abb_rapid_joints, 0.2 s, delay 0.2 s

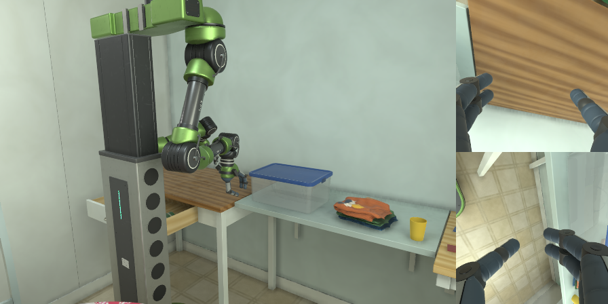R joints -14 -35 131 2 -102 19, 299 -191 941, 54 -5 -84, 83 -8 55, 31, tips 0 -25 145, 12 23 147, -12 24 147. L joints -20 -4 112 -47 -109 -62, 480 188 992, 40 10 -91, -27 96 -2, 99, tips 0 59 146, 12 -58 147, -12 -58 147. Torso joints 759. Base. Camera -803 -1081 1400, 74 64 -20, 65 -76 -2
T_ROB_R: MoveAbsJ [-13.8,-35.0,130.6,2.2,-102.1,19.2], vmax, fine, tool0;
T_ROB_R: g_MoveTo 30.7;
T_ROB_R: Set_thumb [0.0,-24.6,145.4];
T_ROB_R: Set_index [11.5,22.8,146.9];
T_ROB_R: Set_middle [-11.5,23.6,147.1];
T_ROB_L: MoveAbsJ [-20.0,-3.6,112.1,-47.4,-109.5,-61.5], vmax, fine, tool0;
T_ROB_L: g_MoveTo 99.3;
T_ROB_L: Set_thumb [0.0,58.8,145.7];
T_ROB_L: Set_index [11.5,-57.6,147.1];
T_ROB_L: Set_middle [-11.5,-57.5,147.1];
Set_torso [758.8];
Set_base [0.0,0.0,0.0];

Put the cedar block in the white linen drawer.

T_ROB_R: MoveAbsJ [-14.4,-34.9,130.6,2.2,-102.2,19.9], vmax, fine, tool0;
T_ROB_R: g_MoveTo 30.6;
T_ROB_R: Set_thumb [0.0,-24.8,145.2];
T_ROB_R: Set_index [11.5,23.1,147.1];
T_ROB_R: Set_middle [-11.5,23.8,146.9];
T_ROB_L: MoveAbsJ [-19.7,-3.7,112.2,-47.3,-109.3,-61.6], vmax, fine, tool0;
T_ROB_L: g_MoveTo 99.7;
T_ROB_L: Set_thumb [0.0,58.5,145.7];
T_ROB_L: Set_index [11.5,-57.4,147.0];
T_ROB_L: Set_middle [-11.5,-57.4,147.1];
Set_base [-0.3,-42.6,-0.2];
